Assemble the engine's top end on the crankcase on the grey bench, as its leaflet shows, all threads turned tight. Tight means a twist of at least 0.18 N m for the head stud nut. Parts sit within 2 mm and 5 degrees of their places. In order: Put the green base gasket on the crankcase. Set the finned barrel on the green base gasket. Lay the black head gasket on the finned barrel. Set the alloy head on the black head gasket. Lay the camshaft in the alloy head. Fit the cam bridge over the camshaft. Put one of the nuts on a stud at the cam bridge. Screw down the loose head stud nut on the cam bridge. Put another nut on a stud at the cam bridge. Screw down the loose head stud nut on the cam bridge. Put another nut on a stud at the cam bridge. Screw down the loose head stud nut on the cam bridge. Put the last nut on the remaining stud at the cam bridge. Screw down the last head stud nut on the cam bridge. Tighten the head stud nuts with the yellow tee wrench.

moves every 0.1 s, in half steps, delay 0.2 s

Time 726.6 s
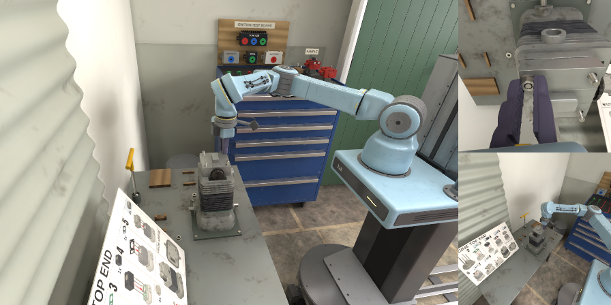C531 R503614438500600501526501403012e555571501

R496500502500610500500e505444491
R496500502500612500500
R496500502500612498500e506450487
R498500504498610500500
R498500504500610500500e508450485
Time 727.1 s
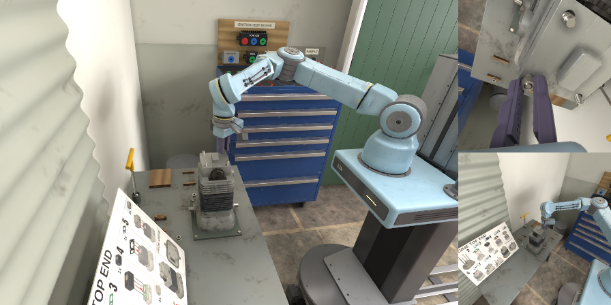C531 R502614439499600501429501429012e557555498

R500500504500610500500
R500500502500610500500e509450479
R502500502500610500500
R502500502500608500500
R504500502500608500500e510452471
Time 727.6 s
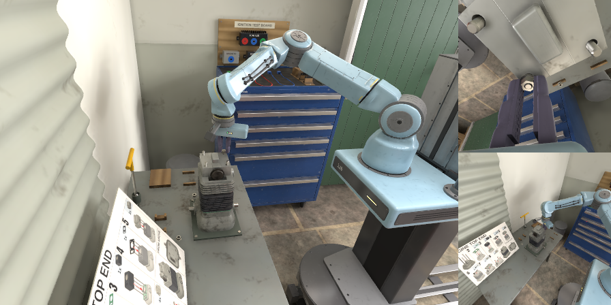C531 R502614440500600501404500527012e559541493

R504500500500610502500
R504500500500610502500
R504500499500610500500e508460465
R504500498500610500500
R504500497500610500500
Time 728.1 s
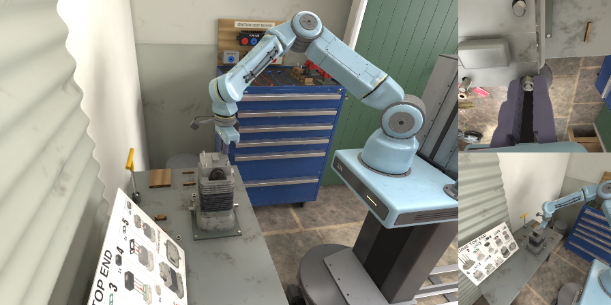C531 R503614442500600501485499599012e562525483

R504500497500608500500
R502500496500610500500e506468454
R503500494502612500500
R501500494502610500500
R501500494502610500500e505482458
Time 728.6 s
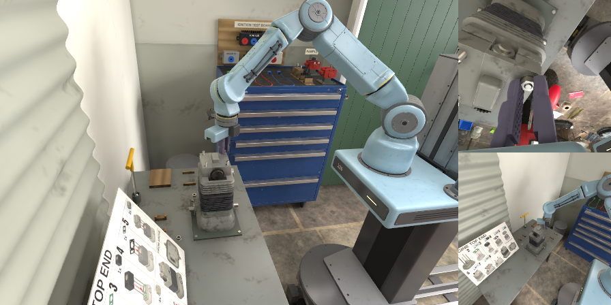C531 R504614441500600501579500562012e564515470

R499500494500602500500
R499500494500596500500
R499500496502596500500
R497500496500598500500
R499500496500576500510
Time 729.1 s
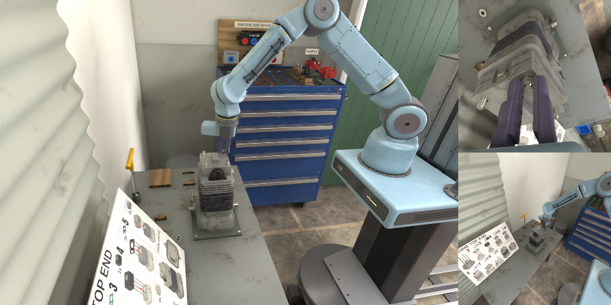C531 R505614439500600501595501468012e564513463

R498500498502538500509
hold
R500500500500500500500
R502500502500478500500e500506520
R506500503500434500500
